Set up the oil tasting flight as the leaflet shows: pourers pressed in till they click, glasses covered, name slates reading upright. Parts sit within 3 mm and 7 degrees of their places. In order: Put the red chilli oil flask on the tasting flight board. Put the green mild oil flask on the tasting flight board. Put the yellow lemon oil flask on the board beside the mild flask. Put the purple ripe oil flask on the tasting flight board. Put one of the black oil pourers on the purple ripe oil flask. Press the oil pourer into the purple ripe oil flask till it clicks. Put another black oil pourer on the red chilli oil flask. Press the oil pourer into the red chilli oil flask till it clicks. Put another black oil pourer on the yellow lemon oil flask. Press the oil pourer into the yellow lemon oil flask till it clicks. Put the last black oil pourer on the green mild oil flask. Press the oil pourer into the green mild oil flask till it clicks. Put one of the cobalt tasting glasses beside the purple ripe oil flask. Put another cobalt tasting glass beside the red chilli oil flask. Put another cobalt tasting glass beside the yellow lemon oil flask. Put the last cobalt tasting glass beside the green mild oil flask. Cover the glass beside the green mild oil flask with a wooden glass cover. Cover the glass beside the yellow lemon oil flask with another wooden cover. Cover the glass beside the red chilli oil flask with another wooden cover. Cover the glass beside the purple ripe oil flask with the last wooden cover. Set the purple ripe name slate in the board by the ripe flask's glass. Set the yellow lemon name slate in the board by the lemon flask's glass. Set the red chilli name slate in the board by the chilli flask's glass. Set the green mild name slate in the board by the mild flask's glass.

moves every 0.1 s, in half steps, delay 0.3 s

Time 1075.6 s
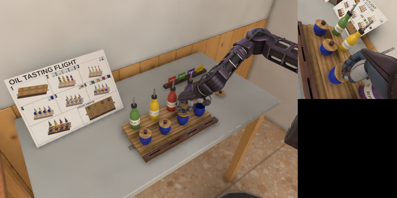C542 R539668420500600500407500538008t512529604i520549605m505550605r491536547l482535543e610602453

R503506500
R502508499
R500510497
R500512497t501510497m500495497
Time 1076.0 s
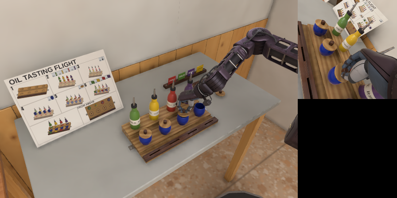C542 R540668420499600500408499538008t512529604i520549605m505550605r491536547l482535543e611603453

R500510497
Ri499495498
Rm499495498
Rt502511496
